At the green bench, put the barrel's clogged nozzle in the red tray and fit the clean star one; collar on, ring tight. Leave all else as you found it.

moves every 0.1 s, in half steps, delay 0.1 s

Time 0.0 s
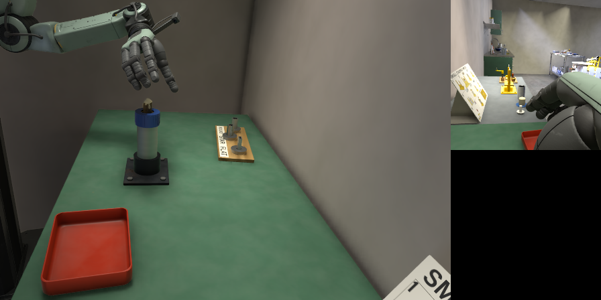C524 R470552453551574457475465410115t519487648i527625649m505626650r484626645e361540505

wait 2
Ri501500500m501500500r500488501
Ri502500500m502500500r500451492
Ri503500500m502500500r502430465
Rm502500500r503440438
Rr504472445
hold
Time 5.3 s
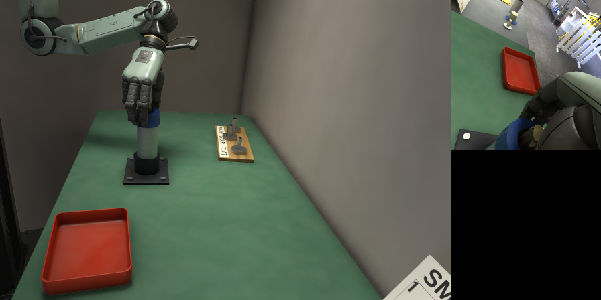C524 R459576462500600500476500403062t520515649i530596650m508596650r487548580e380540504

Rt500504499i500497499m500497499
Rt501520496i499490498m500491497r500500497
Rt503535491i498482496m500483494r500500496
R500500500500498500500t503539489i498480496m500481494
R500500498500490500500t503540489i498476496m500478494r500500496
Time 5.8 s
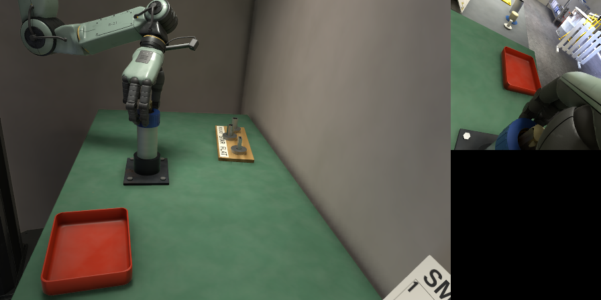C524 R459577462500600500477500403053t520520648i531593650m508593649r487548577e380540504

R500500498500478500500
R500500498500464500500t503540488r500500497
R500500500500452500500t504541488i498478495r500501497
R500502500500438500500
R500502500500430500500r500501497
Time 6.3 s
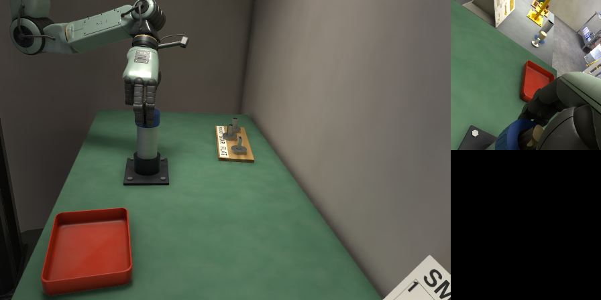C524 R459576461500600500516500401052t519520649i531591650m508591650r487549571e368541506

R500500500500430498500
R500500500500436498500t504539489i497480496m499481494r500501497
R500502500500442500500
R500500500500444500500t504533493i498483497m499484496
R498500500500444498500t501514498i500493499m500493499r500500501
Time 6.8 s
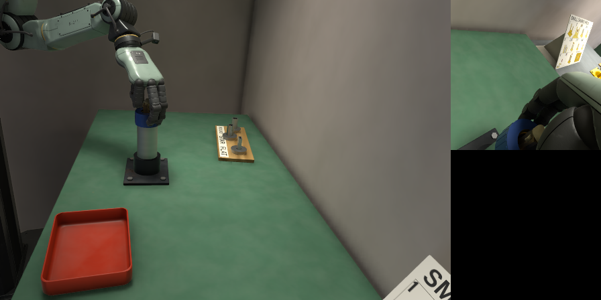C524 R459576461499600500570500429053t519519649i531591650m507591650r487550568e358540510

R500500500500446498500t499500500i501500500m501500500
R500502500500446500500r500499501
R500502500500446500500t500501500i500499500
R498500500500446500500t501513499i499495499m500495499r500498510
R500500500500444500500t502526496i498488498m500489497r500499507
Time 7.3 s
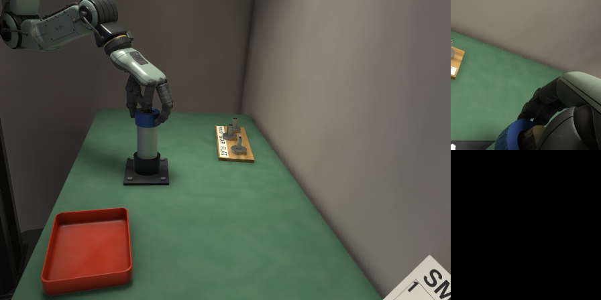C524 R459576461500600500596500473056t519518649i531593650m508593650r487549571e361540513

R500502500500442500500t503539490i498481496m499482495r500501502
R500500500500438500500t504544487i498478495m499479493r500500497
R500500500500432502500t504542488i498479496m499480494r500500497
R502500500500426502500t503532493i498484497m500485496r500500498
R502500500500418502500t501512498i499494499m500494499r500501500
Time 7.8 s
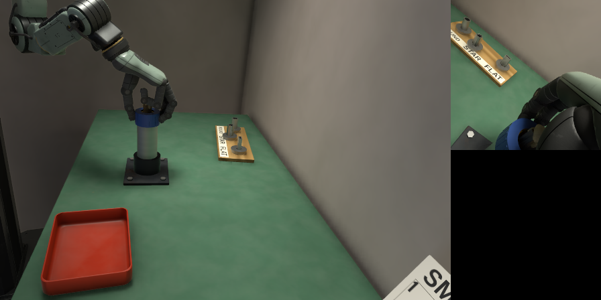C524 R459576461500600500596500528052t519520649i532592650m507592650r487549573e370541507

R500500500500412502500t500499500i500501500m500501500r500500502
R500500500500426500500r500500502
R500500500502450502500i500501500m500501500
R500500500500486502500t499500500m500501500
R500500500500520502500t499498500i500502500m500503500
